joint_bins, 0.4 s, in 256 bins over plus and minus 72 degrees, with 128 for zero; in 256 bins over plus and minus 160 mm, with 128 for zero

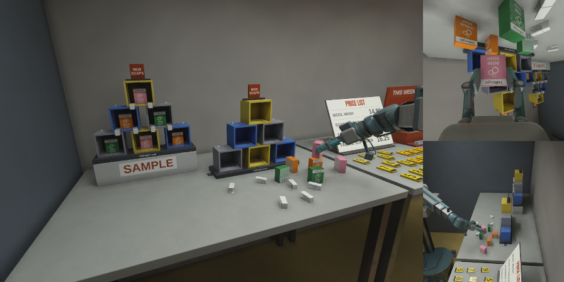R joints 34 78 57 60 56 -62 -85, 680 -221 140, 71 41 -58, -50 87 0, 50. Torso joints 706. Base. Camera 77 427 400, 92 -28 -27, -30 -95 -4

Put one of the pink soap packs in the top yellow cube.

110 136 117 116 111 151 165 124 128 128 128 128
